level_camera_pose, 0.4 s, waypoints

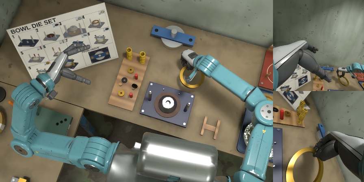R 209 1389 518, 2 100 -5, -42 6 90, 4, tips 15 35 124, 24 53 125, 6 54 125. L -178 1030 389, 84 53 15, 4 22 -98, 96, tips 15 12 123, 21 -106 124, 4 -106 125. Base. Camera 1489, -1 96 28, 100 1 0
R552847379502600495458506590004t500500500i500500500m500500500 L455757347584553515504522402096t500500500i500500500m500500500 B500500500

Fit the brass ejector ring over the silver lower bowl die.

R528847356505599491445510583000t508547471i494477487m497477485 L456757347584553515504522402096
